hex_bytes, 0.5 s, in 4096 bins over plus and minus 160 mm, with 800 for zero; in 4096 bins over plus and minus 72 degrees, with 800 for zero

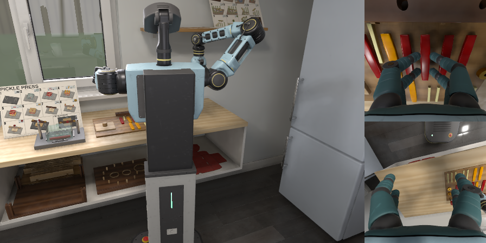R 91 340 1439, 0 100 0, -99 0 -17, 112, tips 19 -66 131, 19 66 131, -19 66 131, -19 -66 131. L -279 624 1600, -1 100 1, 93 0 37, 16, tips 19 16 131, 19 -16 131, -19 -16 130, -19 16 130. Base. Camera 656, 0 38 92, 100 -1 0

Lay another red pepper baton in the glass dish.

7FF7FB8018008008000008008008008008008008008008008008008007685B94657FC7F7701FD6800800800800800800800800800800800800800800800
